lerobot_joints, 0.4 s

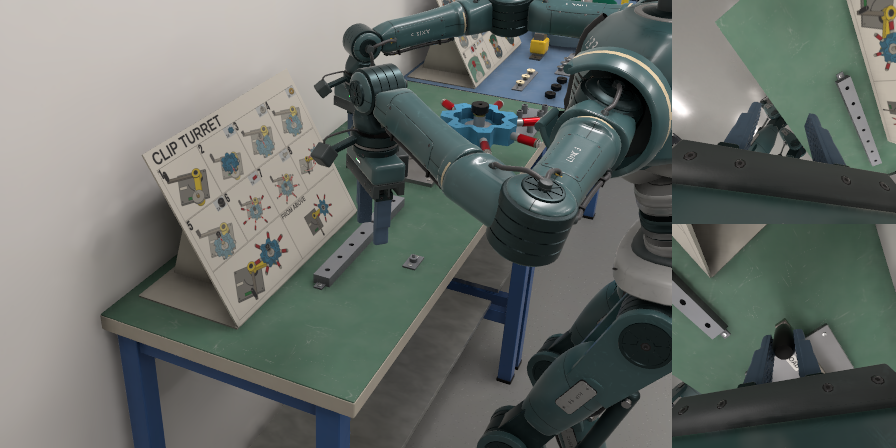R joints 90 0 -101 52 -83 82 -21, 561 9 88, 0 0 -100, 95 -30 0, 25. L joints 108 97 -96 125 -85 101 -101, 300 418 181, 0 0 -100, 77 -64 0, 55. Torso joints 414. Base. Camera -219 1357 798, 46 -74 -50, -85 -53 1
{"right_j1.pos": 90.2, "right_j2.pos": 0.3, "right_j3.pos": -100.5, "right_j4.pos": 52.1, "right_j5.pos": -83.2, "right_j6.pos": 81.9, "right_j7.pos": -21.2, "right_grip.pos": 22, "left_j1.pos": 107.8, "left_j2.pos": 97.4, "left_j3.pos": -95.9, "left_j4.pos": 125.1, "left_j5.pos": -85.2, "left_j6.pos": 100.9, "left_j7.pos": -101.2, "left_grip.pos": 50, "t1.pos": 413.5, "forward.pos": 0.0, "left.pos": 0.0, "turn_left.pos": 0.0}

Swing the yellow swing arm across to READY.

{"right_j1.pos": 91.1, "right_j2.pos": 3.9, "right_j3.pos": -100.7, "right_j4.pos": 60.8, "right_j5.pos": -83.9, "right_j6.pos": 81.1, "right_j7.pos": -21.0, "right_grip.pos": 0, "left_j1.pos": 108.0, "left_j2.pos": 97.7, "left_j3.pos": -95.7, "left_j4.pos": 125.6, "left_j5.pos": -85.2, "left_j6.pos": 101.1, "left_j7.pos": -101.0, "left_grip.pos": 50, "t1.pos": 413.5, "forward.pos": 0.3, "left.pos": 0.1, "turn_left.pos": 0.0}
